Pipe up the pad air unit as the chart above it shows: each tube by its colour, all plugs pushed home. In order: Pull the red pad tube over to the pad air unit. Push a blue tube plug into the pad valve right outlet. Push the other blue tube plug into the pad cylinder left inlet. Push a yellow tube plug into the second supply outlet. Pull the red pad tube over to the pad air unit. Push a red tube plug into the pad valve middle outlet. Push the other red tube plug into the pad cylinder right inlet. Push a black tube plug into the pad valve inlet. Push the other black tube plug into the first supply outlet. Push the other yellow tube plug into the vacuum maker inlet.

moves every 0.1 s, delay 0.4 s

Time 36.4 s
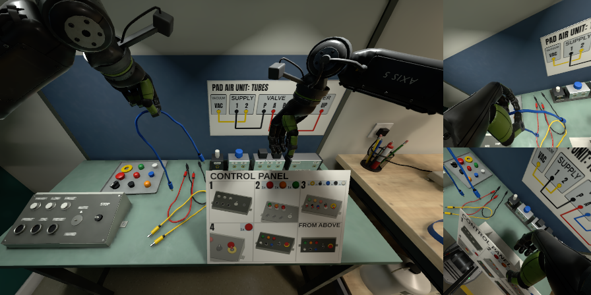C538 R540563330499587451476548584045t515517624i521577625m504577625r487577622l473580609e603523283 L457543341519598506534500406000t518465606i520450608m506455563r490457556l478458551e393531288 E500537

hold
hold
hold
hold
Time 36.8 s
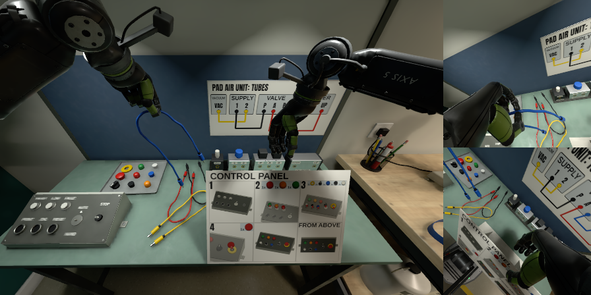C538 R540563330499587451476548584045t515517624i521577625m504577625r487577622l473580609e603523283 L457543341519598506534500406000t518465606i520450608m506455563r490457556l478458551e393531288 E500537

hold
hold
hold
hold
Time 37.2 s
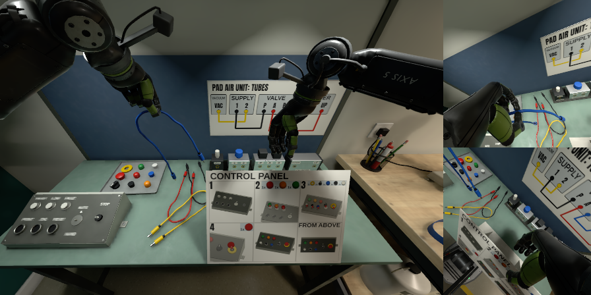C538 R540563330499587451476548584045t515517624i521577625m504577625r487577622l473580609e603523283 L457543341519598506534500406000t518465606i520450608m506455563r490457556l478458551e393531288 E500537

hold
hold
hold
hold
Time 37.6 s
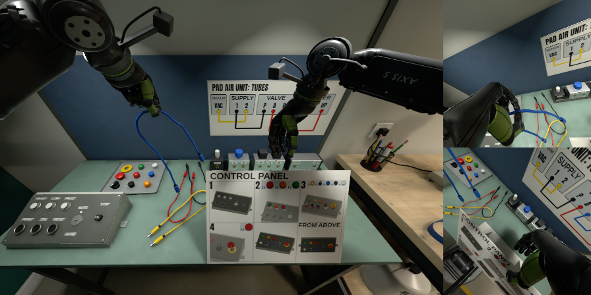C538 R540563330499587451476548584045t515517624i521577625m504577625r487577622l473580609e603523283 L457543341519598506534500406000t518465606i520450608m506455563r490457556l478458551e393531288 E500537

hold
hold
L504498508500496500500e507493503
L508498520500491501500e517485507
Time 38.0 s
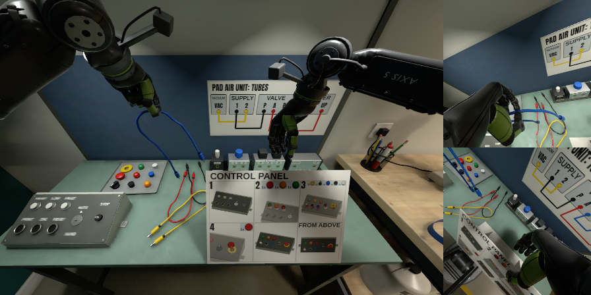C538 R540563330499587451476548584045t515517624i521577625m504577625r487577622l473580609e603523283 L457543341519598506534500406000t518465606i520450608m506455563r490457556l478458551e393531288 E500537

L513498533499485502500e531483516
L517499542498482503500e543482520
L515500537499484503500e540482515
L510499525500488502500e530488509
